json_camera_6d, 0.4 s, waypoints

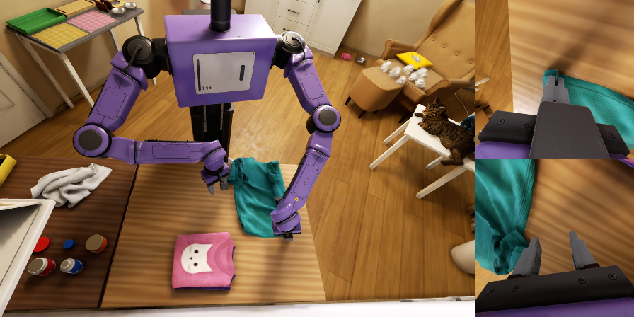R -82 115 857, 1 63 77, -80 46 -37, 48. L 193 293 835, 21 54 81, -98 15 16, 3. Base. Camera 883, 10 -56 -82
{"right": {"position": [-0.082, 0.115, 0.857], "rotation": [0.594, 0.620, -0.512, -0.804, 0.463, -0.372], "gripper": 0.048}, "left": {"position": [0.193, 0.293, 0.835], "rotation": [0.033, 0.828, -0.559, -0.977, 0.146, 0.158], "gripper": 0.003}, "base": [0.000, 0.000, 0.000]}

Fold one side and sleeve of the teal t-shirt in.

{"right": {"position": [-0.082, 0.115, 0.858], "rotation": [0.594, 0.620, -0.512, -0.804, 0.463, -0.371], "gripper": 0.048}, "left": {"position": [0.168, 0.306, 0.850], "rotation": [0.021, 0.830, -0.557, -0.940, 0.206, 0.272], "gripper": 0.001}, "base": [0.000, 0.000, 0.000]}
